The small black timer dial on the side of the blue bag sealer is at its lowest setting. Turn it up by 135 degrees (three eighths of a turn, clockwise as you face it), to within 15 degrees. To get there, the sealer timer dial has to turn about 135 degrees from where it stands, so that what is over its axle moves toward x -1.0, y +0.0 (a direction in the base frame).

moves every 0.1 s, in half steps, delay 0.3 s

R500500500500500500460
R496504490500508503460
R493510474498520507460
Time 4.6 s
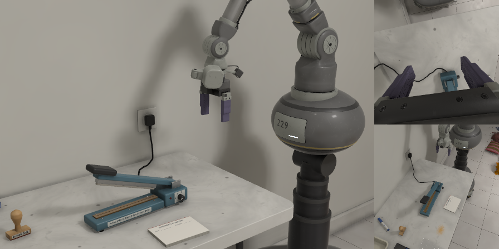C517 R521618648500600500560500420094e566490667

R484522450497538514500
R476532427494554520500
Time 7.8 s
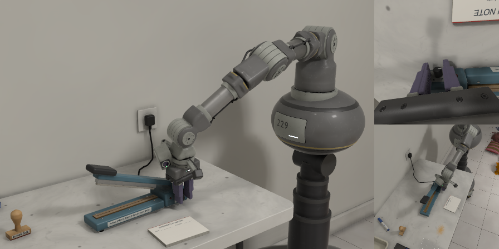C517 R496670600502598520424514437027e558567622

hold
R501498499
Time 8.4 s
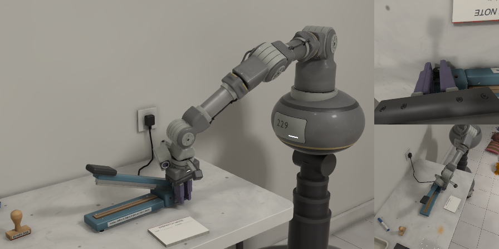C517 R496670600502598520424514437018e558567622

R500498500494500505500
R500498500488500514500
R499498499479500525500
R500500497475500532500
R500500497470500536500
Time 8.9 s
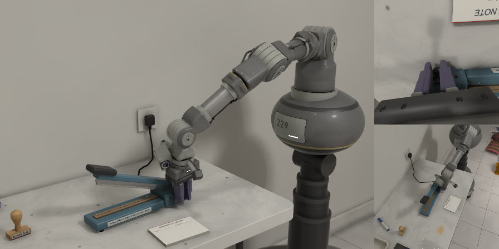C517 R496670600500598518424512437018e559564621

R500498497469500537500
R499500499469500537500
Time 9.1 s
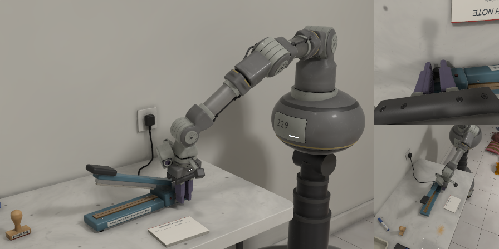C517 R495670600490599509423498436018e562558619

R500500500469502537500
R500500503470502536500
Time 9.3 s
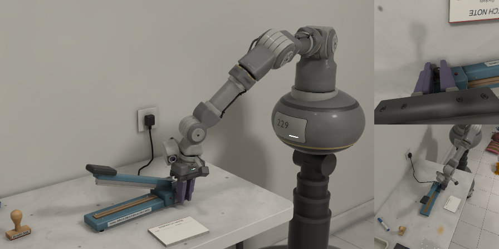C517 R495670600482598503424488436018e563552619

R500500503470502536500
R499500501470500536500
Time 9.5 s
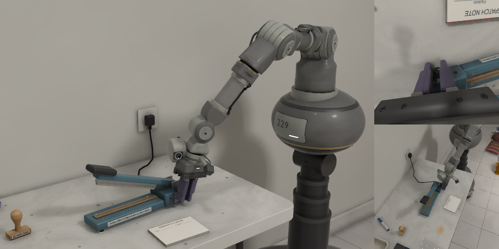C517 R495670600471595493426473438018e560546622

R499498501469500534500
R500498500468500533500
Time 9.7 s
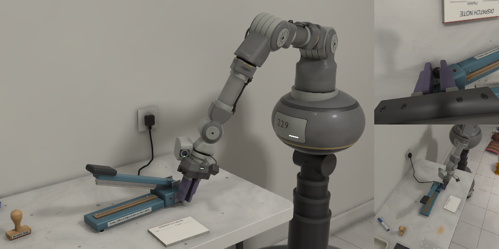C517 R495670600459590485430459441018e552542630

R497498500466502534500
R497498500467502535500
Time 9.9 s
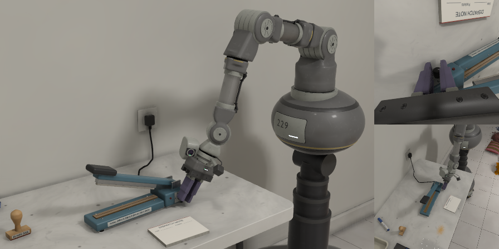C517 R495670599449583477436446445018e543543640

R497498500467502535500
R499498501472502531500
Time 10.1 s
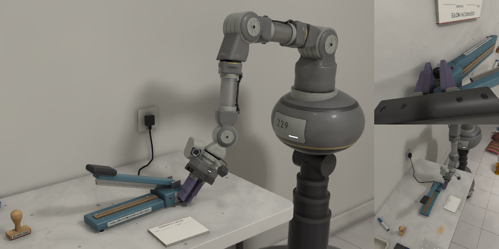C517 R495669599441575470442435450018e538547645

R499498501476500525514
R499498501487500515509
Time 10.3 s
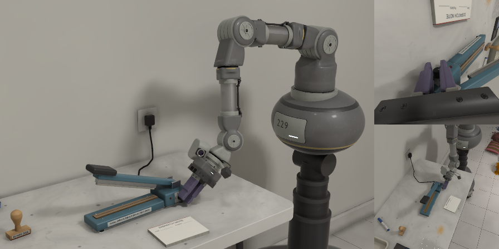C517 R495669599434565463450425457018e536552648

hold
hold
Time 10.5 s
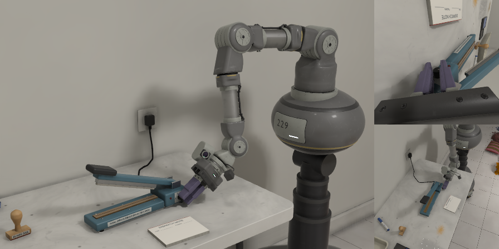C517 R495669599428555458457417464018e535557648

hold
hold
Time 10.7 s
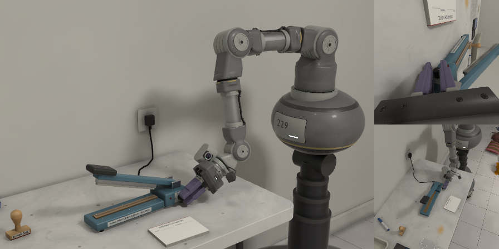C517 R495669599426550456461414467032e534558649

hold
R501500501505500493500
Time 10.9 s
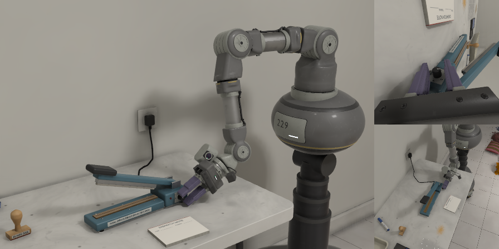C517 R495669599426550456461414467029e534558649

R501500501512500486500
R500500500519500477500
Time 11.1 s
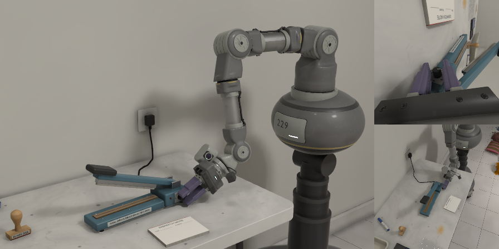C517 R495669599426550456461414467027e534558649

R500500500527500470500
R501502501531500463500
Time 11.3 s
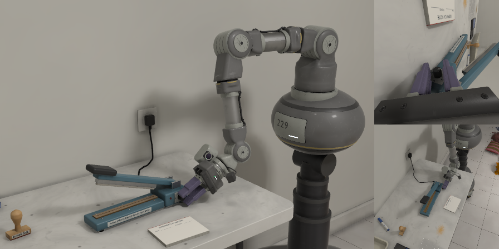C517 R495669599427553457459416466027e534557649

R503500503534502460500
R503500500533500459500
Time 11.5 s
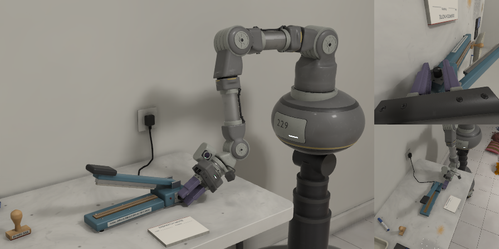C517 R495669599431561461453422460027e535553648

R503498503534500460500
R503500503533500459500
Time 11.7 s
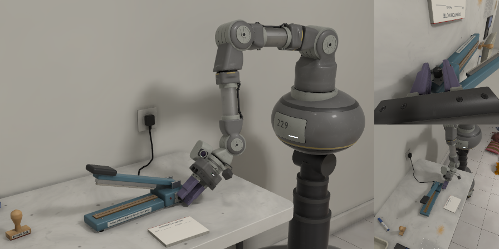C517 R495670600437569466446429455027e537548646

R504500502533502459500
R503496494531502460500e652538352
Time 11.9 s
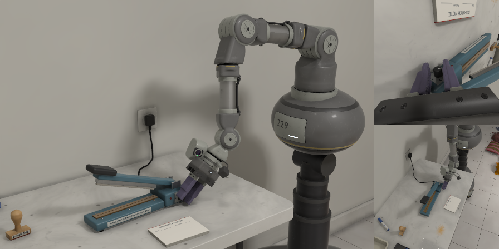C517 R495670600445579473439440449027e541544642

R503492492530500462500
R503488492533500462500
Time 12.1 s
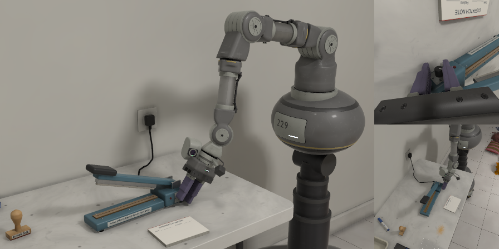C517 R495671601455587481432453443027e549542633

R501490499536500462500
R501496501537500463500
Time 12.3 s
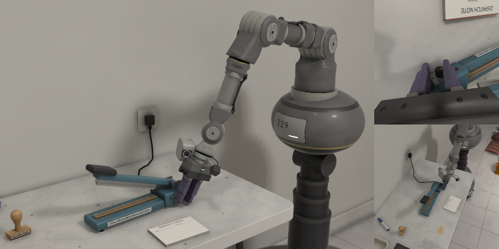C517 R495671600466593489427466440027e561547621

R503498506537500463500
R503500506531500469500
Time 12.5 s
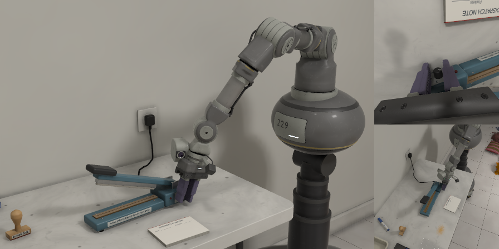C517 R495670599479598499424483437027e565553617

R503500506524500475500
R501500504515500484500
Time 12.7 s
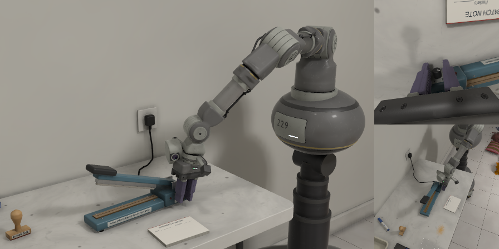C517 R495670599487599506423494436027e565560617

hold
hold
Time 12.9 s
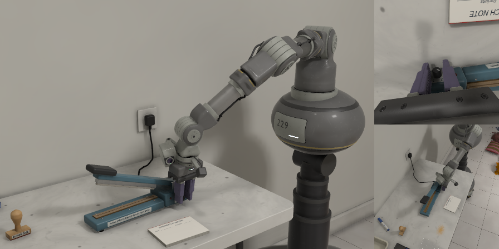C517 R495670600496599515423507436027e562566619

R501500501
hold
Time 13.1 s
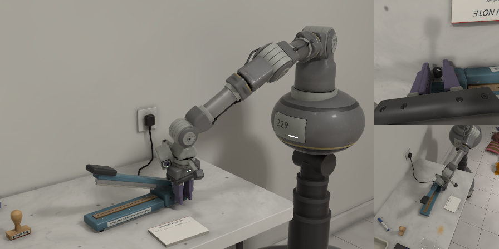C517 R495670600501598519424513437027e560569620

hold
R501502499
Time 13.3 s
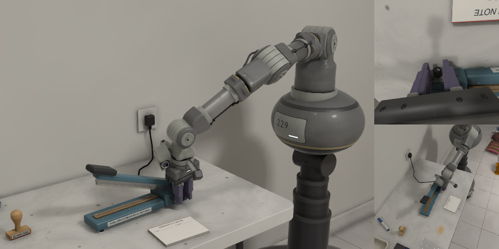C517 R495670600502598520424514437027e560569621

R501504499500500500473
hold
hold
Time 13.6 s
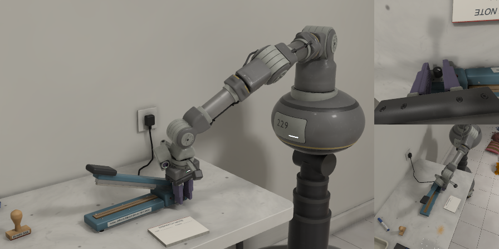C517 R496670600502598520424514437027e560569621

hold
hold
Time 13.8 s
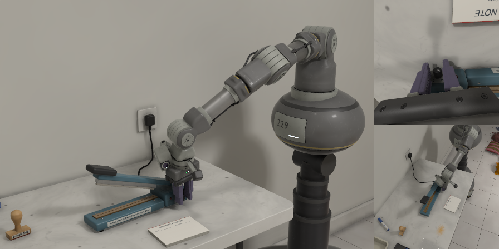C517 R496670600502598520424514437027e560569621

hold
R500498500499500501500
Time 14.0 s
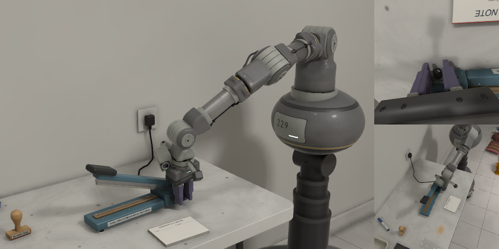C517 R496670600502598520424514437018e560569621

R500498500493500507500
R499500499488500514500
R499500499481500523500
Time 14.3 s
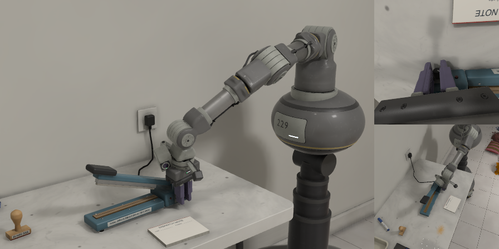C517 R496670600502598520424514437018e560569621

R499500499475500532500
R497500497469500537500e533424483
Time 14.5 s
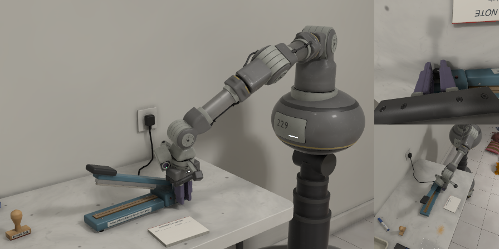C517 R496670600500598518424511436018e561567619

R497500497467500538500
R497500500469500537500
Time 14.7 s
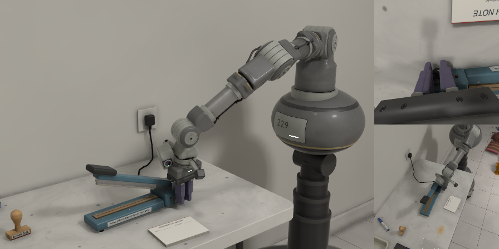C517 R496670600493599512423502436018e564561617

R499502501469500537500
R500504506472502534500e381428610
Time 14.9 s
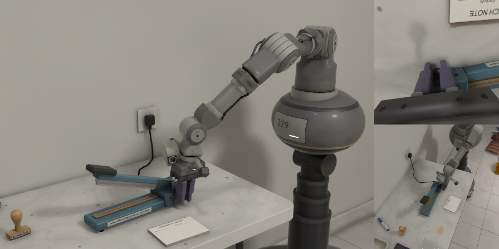C517 R495670600479598500424483437018e566555617

R498502504475502532500e359458639
R500500503473502530500
